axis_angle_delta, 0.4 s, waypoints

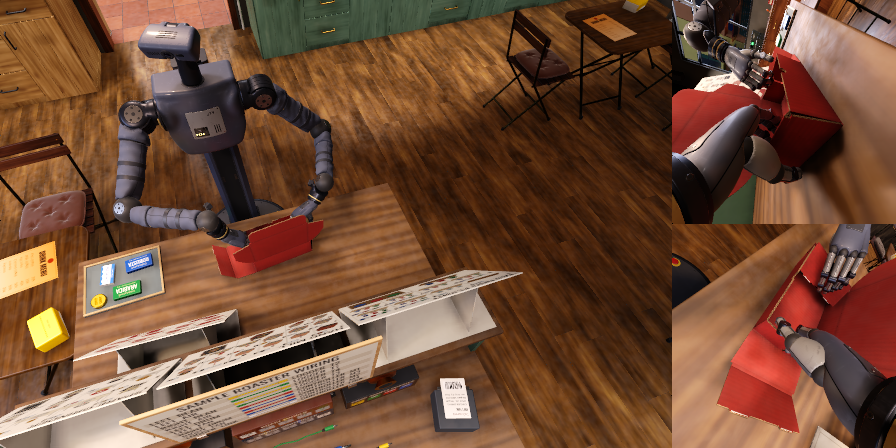R 487 -35 66, 12 -29 -95, -4 95 -30, 0, tips 64 95 79, 23 80 105, 5 84 111, -14 79 106, -32 69 91. L 472 238 45, 53 -14 -84, -8 97 -21, 64, tips 15 -6 125, 21 -87 125, 4 -83 126, -13 -72 122, -28 -73 109. Base. Camera 1353 107 1382, -54 17 -82, 31 95 -1

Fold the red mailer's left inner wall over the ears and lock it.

right position: 0.1 -0.3 -1.3; rotation: -0.87 0.50 -0.01 3.2; thumb: 0.0 0.0 0.0; index: 0.3 0.1 0.0; middle: 0.0 0.0 0.0; ring: 0.0 -0.2 0.1; little: -0.1 0.0 0.1
left position: 0.7 1.0 -2.3; rotation: 0.83 -0.23 0.51 3.0; gripper: 4.9; thumb: 0.0 0.0 0.0; index: 0.1 1.1 0.1; middle: 0.0 1.3 -0.1; ring: 0.0 0.2 0.0; little: 0.0 -0.1 0.0
base: 0.0 0.0 0.0
